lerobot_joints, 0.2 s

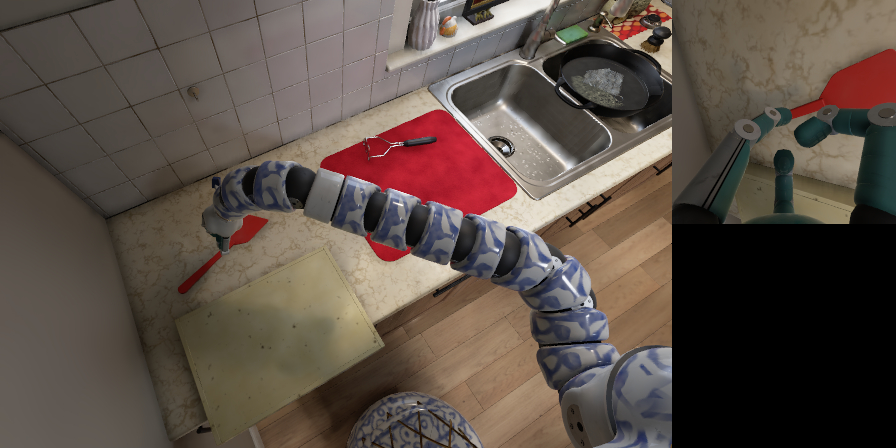R joints 26 38 -35 1 26 -24 174, 850 255 84, 28 37 -88, -55 -69 -47, 10, tips 0 1 147, 16 10 109, -16 9 108. Torso joints 436. Camera 335 182 916, 41 -23 -88, -49 -87 0
{"j1.pos": 25.9, "j2.pos": 37.9, "j3.pos": -34.5, "j4.pos": 0.5, "j5.pos": 25.8, "j6.pos": -24.2, "j7.pos": 173.9, "grip.pos": 7, "thumb_x.pos": 0.0, "thumb_y.pos": 0.5, "thumb_z.pos": 146.6, "index_x.pos": 16.4, "index_y.pos": 9.8, "index_z.pos": 108.6, "middle_x.pos": -16.4, "middle_y.pos": 9.4, "middle_z.pos": 108.2, "t1.pos": 436.4}

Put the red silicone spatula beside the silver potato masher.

{"j1.pos": 25.7, "j2.pos": 37.9, "j3.pos": -34.4, "j4.pos": 0.6, "j5.pos": 25.8, "j6.pos": -24.3, "j7.pos": 173.8, "grip.pos": 7, "thumb_x.pos": 0.0, "thumb_y.pos": 0.3, "thumb_z.pos": 146.8, "index_x.pos": 16.5, "index_y.pos": 9.8, "index_z.pos": 108.5, "middle_x.pos": -16.3, "middle_y.pos": 9.3, "middle_z.pos": 108.1, "t1.pos": 437.3}
